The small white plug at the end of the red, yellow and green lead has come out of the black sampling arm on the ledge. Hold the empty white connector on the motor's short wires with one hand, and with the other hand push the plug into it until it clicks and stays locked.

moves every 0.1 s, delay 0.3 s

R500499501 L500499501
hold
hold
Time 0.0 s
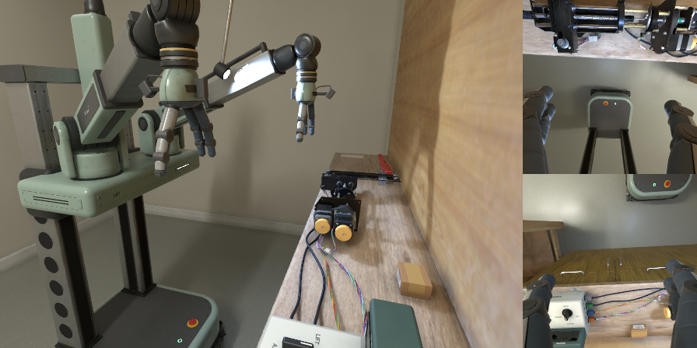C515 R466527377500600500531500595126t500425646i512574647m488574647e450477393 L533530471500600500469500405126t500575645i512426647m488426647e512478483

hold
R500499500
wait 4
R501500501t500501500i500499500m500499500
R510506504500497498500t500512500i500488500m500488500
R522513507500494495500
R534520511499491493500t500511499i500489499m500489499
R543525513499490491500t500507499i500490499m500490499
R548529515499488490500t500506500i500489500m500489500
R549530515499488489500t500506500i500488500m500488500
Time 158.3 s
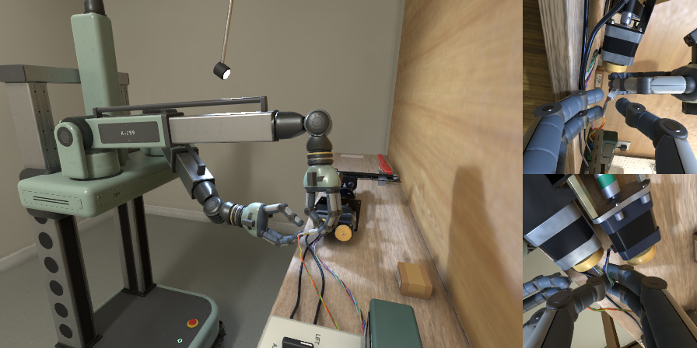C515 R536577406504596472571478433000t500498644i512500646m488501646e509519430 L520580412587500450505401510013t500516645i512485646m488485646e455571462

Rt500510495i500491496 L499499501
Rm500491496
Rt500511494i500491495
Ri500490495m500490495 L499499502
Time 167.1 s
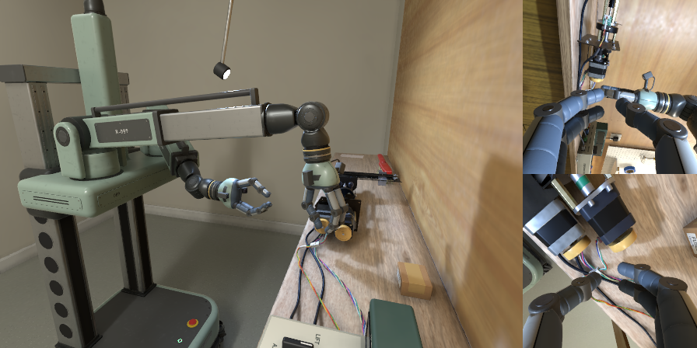C515 R535571402513599490563484424019t500481645i512517647m488518647e504514418 L502571439587500450505401510013t500516645i512485646m488486646e437561489

R461464493
R464470495
R469476496
R477483497
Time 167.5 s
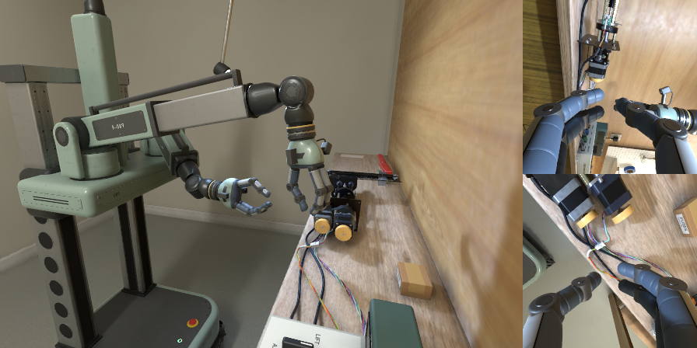C515 R525558399514599490563484424019t500481645i512517647m488518647e495504415 L502571439587499450505401510013t500516645i512485646m488486646e437561489

R485488498
R492494499
hold
hold
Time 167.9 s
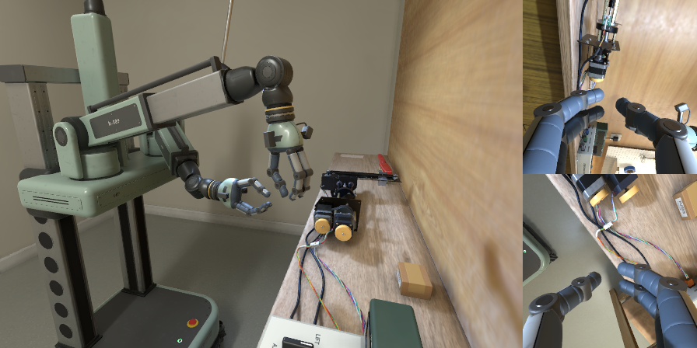C515 R514550398514599490563484424019t500481645i512517647m488518647e485497415 L502571439587499450505401510013t500516645i512485646m488486646e437561489

hold
R509508501
R518518502
R528529503
R534535503
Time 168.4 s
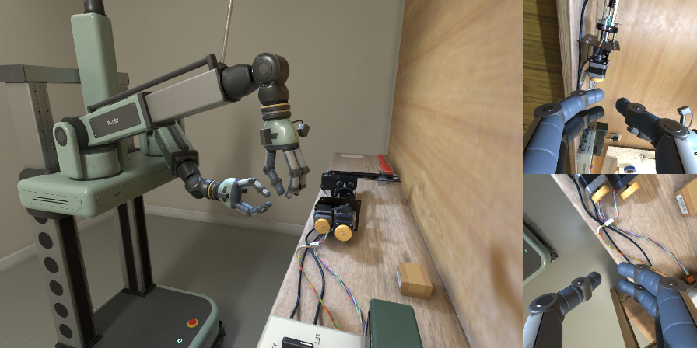C515 R513550397513599490563484424019t500481645i512517647m488518647e483495414 L502571439587500450505401510013t500516645i512485646m488486646e437561489

R537539504
R537539504
R532537504
R525533504
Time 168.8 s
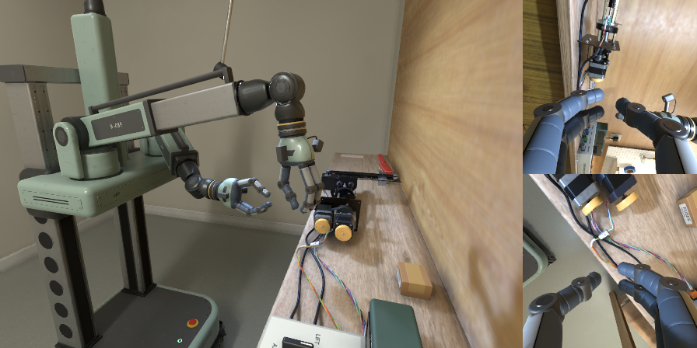C515 R523560398513599490563484424019t500481645i512517647m488518647e491503414 L502571439587500450505401510013t500516645i512485646m488486646e437561489

R518527503
R511522502
R505515501
R502509501
